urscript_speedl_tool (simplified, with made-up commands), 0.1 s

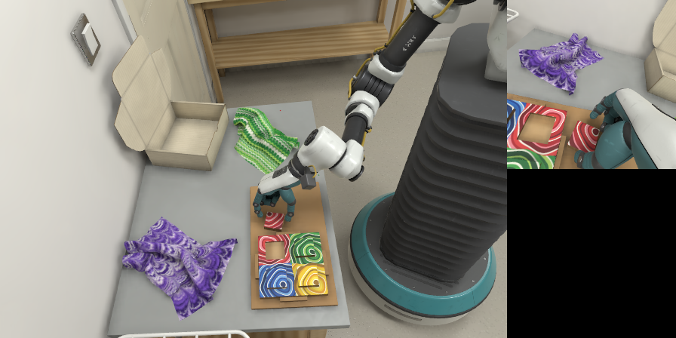R -32 756 445, -7 94 -33, -98 0 22, 36, tips 15 12 124, 15 82 126, 6 44 74, -10 40 66, -21 39 60. Base. Camera 1602, -9 78 61, 99 11 0

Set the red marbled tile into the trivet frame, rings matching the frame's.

speedl(in_tool([-0.014, -0.005, 0.044, 0.00, 0.00, 0.00]), a=5)
rq_move(160)
set_thumb([0.000, 0.000, 0.000])
set_index([0.000, 0.000, 0.000])
set_middle([0.000, 0.000, 0.000])
set_ring([0.000, 0.000, 0.000])
set_little([0.000, 0.000, 0.000])
set_base([0.000, 0.000, 0.00])
